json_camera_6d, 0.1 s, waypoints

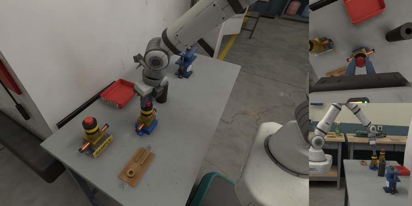R -30 -4 645, -18 59 78, 73 -46 51, 27. Base. Camera 1387, 3 -73 -68
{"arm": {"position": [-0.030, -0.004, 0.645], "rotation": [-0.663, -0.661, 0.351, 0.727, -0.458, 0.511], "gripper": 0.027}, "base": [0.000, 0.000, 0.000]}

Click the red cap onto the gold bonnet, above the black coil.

{"arm": {"position": [-0.028, -0.003, 0.644], "rotation": [-0.662, -0.660, 0.355, 0.729, -0.458, 0.509], "gripper": 0.017}, "base": [0.000, 0.000, 0.000]}
